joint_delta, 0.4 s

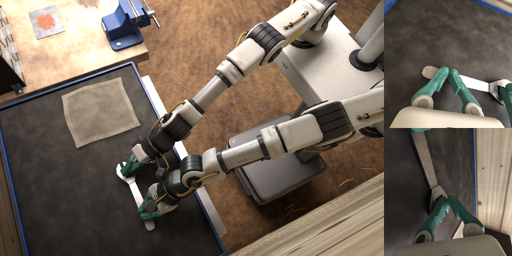R joints -20 73 -6 41 -32 10 -48, 767 10 29, 85 11 -52, 52 7 85, 0. L joints 1 68 16 47 -49 22 -139, 764 134 22, 75 5 -66, 7 -100 0, 0. Torso joints 686. Camera 732 300 813, -21 -38 -90, -90 43 3

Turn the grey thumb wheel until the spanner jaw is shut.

R511496525497499509476500 L501510506490503506492500 T499
